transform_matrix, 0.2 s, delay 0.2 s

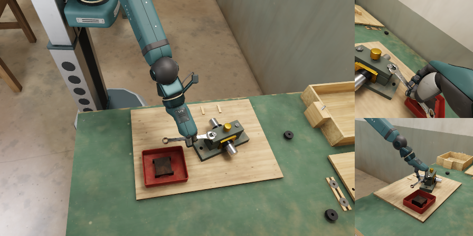R 443 -619 102, 18 3 -98, 29 -96 3, 8, tips 15 33 124, 21 58 126, 4 54 125. Base. Camera 350 -973 725, 7 57 -82, 100 -4 7
matrix: 0.940 0.292 0.177 0.443 0.292 -0.956 0.028 -0.619 0.178 0.025 -0.984 0.102; gripper: 0.008; thumb: 0.015 0.033 0.124; index: 0.021 0.058 0.126; middle: 0.004 0.054 0.125
base: 0.000 0.000 0.000

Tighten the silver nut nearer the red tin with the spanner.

matrix: 0.943 0.281 0.178 0.432 0.281 -0.959 0.026 -0.622 0.178 0.025 -0.984 0.112; gripper: 0.000; thumb: 0.012 0.053 0.117; index: 0.020 0.040 0.119; middle: 0.005 0.048 0.123
base: 0.000 0.000 0.001
